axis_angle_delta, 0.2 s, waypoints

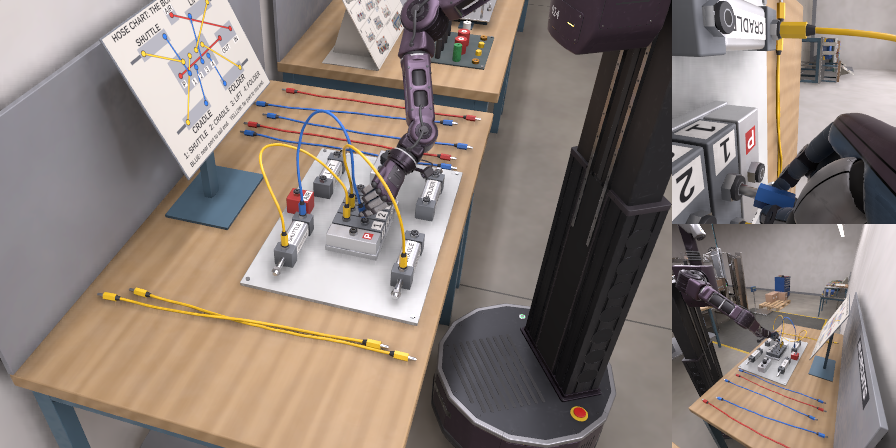R 517 29 954, 72 -15 -68, 26 96 6, 2, tips 12 30 104, 13 50 105, 6 38 52, -8 37 47, -18 35 43. Base. Camera 807 1110 1839, -16 -75 -64, -98 21 -1

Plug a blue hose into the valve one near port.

position: -0.5 0.0 -0.2; rotation: 0.99 -0.05 0.14 0.6; gripper: 0.0; thumb: 0.4 2.4 -1.1; index: 0.5 -2.6 -1.3; ring: 0.0 0.0 0.0; little: 0.0 0.0 0.0
base: 0.1 0.1 0.0
